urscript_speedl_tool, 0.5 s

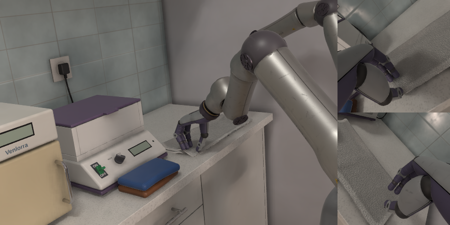R 227 407 1443, -9 100 3, -96 -9 28, 22, tips 17 32 136, 24 71 138, 6 71 137, -14 71 134. L 35 458 1175, -12 99 10, 75 15 -65, 22, tips 17 -33 137, 24 -71 138, 6 -71 138, -14 -72 133. Camera 1368, -3 27 96, 99 10 0

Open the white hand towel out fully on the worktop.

speedl(in_tool([0.000, 0.000, 0.000, 0.00, 0.00, 0.00]), a=5) # right
rq_move(201) # right
set_thumb([0.000, 0.000, 0.000]) # right
set_index([0.000, 0.000, 0.000]) # right
set_middle([0.000, 0.000, 0.000]) # right
set_ring([0.000, 0.000, 0.000]) # right
speedl(in_tool([-0.001, 0.003, 0.026, 0.00, 0.00, 0.00]), a=5) # left
rq_move(200) # left
set_thumb([0.000, 0.002, 0.001]) # left
set_index([0.000, 0.000, 0.000]) # left
set_middle([0.000, 0.000, 0.000]) # left
set_ring([0.000, 0.000, 0.000]) # left
